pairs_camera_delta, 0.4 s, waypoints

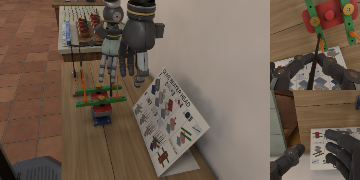R -1 -37 507, -8 80 60, -30 -59 75, 34, tips 0 -26 145, 23 25 147, 0 26 147, -23 25 147. L -101 -81 847, -9 84 53, 12 -52 84, 0, tips 0 11 145, 23 -81 144, 0 -7 147, -23 -77 145. Base. Camera 746, 8 -80 -59

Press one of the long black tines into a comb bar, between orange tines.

R: position x=+0 y=+0 z=+0 rotation rx=+0.0 ry=+0.0 rz=+0.1 grip=+1 thumb thumb_x=+0 thumb_y=+0 thumb_z=+0 index index_x=+0 index_y=+1 index_z=+0 middle middle_x=+0 middle_y=+0 middle_z=+0 ring ring_x=+0 ring_y=-1 ring_z=+0 | L: position x=-1 y=+10 z=+7 rotation rx=+0.0 ry=+0.1 rz=+0.0 grip=+1 thumb thumb_x=+0 thumb_y=-8 thumb_z=-3 index index_x=+0 index_y=+0 index_z=+0 middle middle_x=+0 middle_y=+11 middle_z=-5 ring ring_x=+0 ring_y=+0 ring_z=+0 | base forward=+0 left=+0 turn_left=+0.0
